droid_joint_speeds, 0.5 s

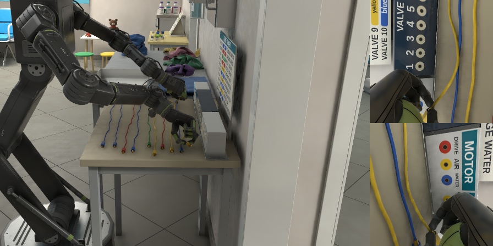R joints 45 42 -71 87 3 -65 32, 572 -322 20, 18 -64 -74, 96 29 -1, 0, tips 17 36 107, 19 54 108, 7 44 67, -10 42 60, -21 40 54. L joints 55 36 -85 94 6 -65 34, 568 198 34, 34 55 -76, -85 52 0, 0, tips 18 -36 106, 19 -54 108, 6 -44 66, -10 -42 59, -21 -41 54. Torso joints 468. Base. Camera 469 -1667 597, 6 94 -34, 100 -5 3

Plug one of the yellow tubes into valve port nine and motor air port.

[0.02, 0.25, -0.07, 0.25, 0.06, 0.38, -0.26, 1.00, 0.000, 0.000, 0.000, 0.000, 0.000, 0.000, 0.000, 0.000, 0.000, 0.000, 0.000, 0.000, 0.000, 0.000, 0.000, 0.14, 0.13, -0.17, 0.19, 0.06, 0.49, -0.32, 1.00, 0.000, 0.000, 0.000, 0.000, 0.000, 0.000, 0.000, 0.000, 0.002, 0.000, 0.001, 0.002, 0.000, 0.000, 0.000, -0.003, 0.000, 0.000, 0.000]
